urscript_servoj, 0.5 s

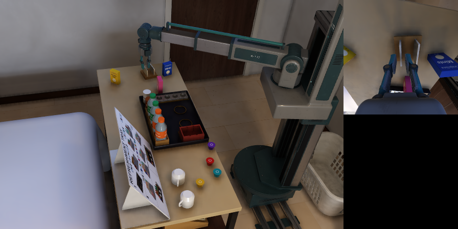R joints 17 91 169 170 0 -91 -131, 814 -233 74, 0 0 -100, -91 -41 0, 21. Torso joints 602. Base. Camera 703 1532 1225, -3 -75 -66, -100 0 4
servoj([0.2952, 1.5817, 0.169, 0.170, -0.0012, -1.5818, -2.2879])
rq_move(198)
set_torso([0.602])
set_base([0.000, 0.000, 0.0000])

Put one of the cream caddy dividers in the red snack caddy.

servoj([0.2952, 1.5629, 0.168, 0.170, -0.0012, -1.5621, -2.2878])
